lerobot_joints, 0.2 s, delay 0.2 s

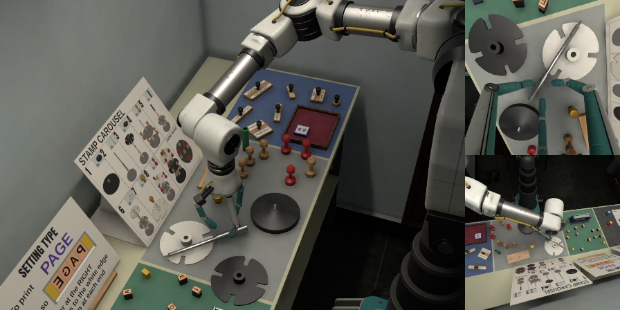R joints 85 17 -106 87 -98 72 -65, 486 46 37, 0 0 -100, 74 -67 0, 46, tips 0 -29 199, 25 14 200, -26 15 199. Torso joints 308. Base. Camera 74 830 1140, 31 -64 -70, -91 -40 -4
{"j1.pos": 85.3, "j2.pos": 16.7, "j3.pos": -105.6, "j4.pos": 86.7, "j5.pos": -98.1, "j6.pos": 71.7, "j7.pos": -65.1, "grip.pos": 26, "thumb_x.pos": 0.0, "thumb_y.pos": -29.3, "thumb_z.pos": 199.5, "index_x.pos": 24.9, "index_y.pos": 14.4, "index_z.pos": 199.8, "middle_x.pos": -25.5, "middle_y.pos": 14.8, "middle_z.pos": 199.4, "t1.pos": 307.8, "forward.pos": 0.0, "left.pos": 0.0, "turn_left.pos": 0.0}

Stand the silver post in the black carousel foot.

{"j1.pos": 83.5, "j2.pos": 16.3, "j3.pos": -106.3, "j4.pos": 85.4, "j5.pos": -99.4, "j6.pos": 70.3, "j7.pos": -64.8, "grip.pos": 26, "thumb_x.pos": 0.0, "thumb_y.pos": -29.3, "thumb_z.pos": 199.5, "index_x.pos": 25.1, "index_y.pos": 14.5, "index_z.pos": 199.8, "middle_x.pos": -25.9, "middle_y.pos": 14.5, "middle_z.pos": 199.3, "t1.pos": 307.8, "forward.pos": 0.0, "left.pos": -0.1, "turn_left.pos": 0.0}
